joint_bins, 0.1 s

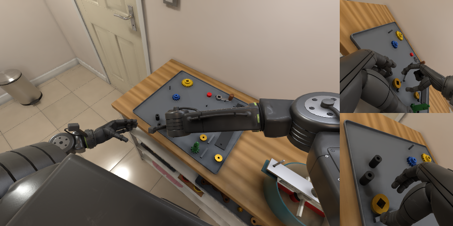R joints 84 -3 -113 99 40 -67 95, 411 155 58, 0 -1 -100, 90 44 0, 43, tips 13 12 105, 20 67 105, 6 67 105, -9 34 56, -18 33 50. L joints -44 13 37 129 103 -59 31, 299 265 126, 29 -96 -3, -89 -29 36, 81, tips 13 10 103, 18 -89 104, 3 -90 105, -11 -90 102, -24 -88 86. Torso joints 777. Base. Camera 119 32 587, 54 24 -81, 41 -91 0

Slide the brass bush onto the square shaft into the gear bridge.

128 129 128 128 128 129 127 136 128 128 128 128 128 128 128 128 128 128 128 128 128 128 128 128 128 128 128 128 128 128 255 128 128 128 128 128 128 128 128 128 128 128 128 128 128 128 128 128 128 128
